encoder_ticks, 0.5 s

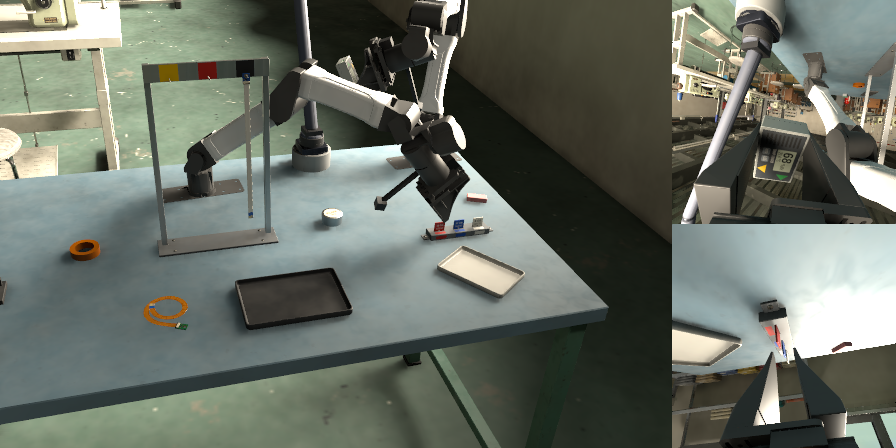R joints 48 52 50 46 68 -31, 411 159 52, 5 62 -78, -100 7 0, 25. L joints 40 -26 112 72 25 -69, 125 68 241, -46 -79 -40, 86 -51 3, 55. Camera 1526 -534 814, -79 32 -52, 35 94 4
2598,2637,2621,2567,2820,1694,25,2502,1758,3322,2870,2338,1266,55

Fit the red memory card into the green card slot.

2590,2622,2682,2524,2815,1690,25,2502,1758,3323,2870,2338,1266,45
